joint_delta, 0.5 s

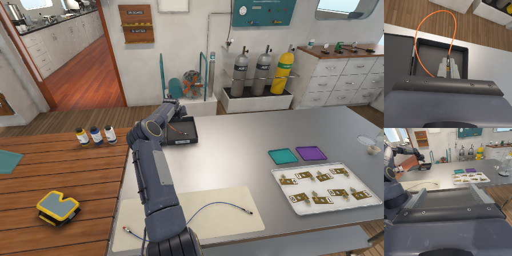R joints 51 -9 -1 130 56 90 41, 300 -226 284, 48 86 -19, 88 -48 2, 110. L joints 74 53 42 42 136 -37 21, 448 843 93, 46 47 -76, 86 -44 25, 6. Torso joints 524. Base. Head 56 38. Camera 20 73 700, 44 65 -62, 83 -56 0

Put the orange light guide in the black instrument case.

L599486578562528428304494 B500500500
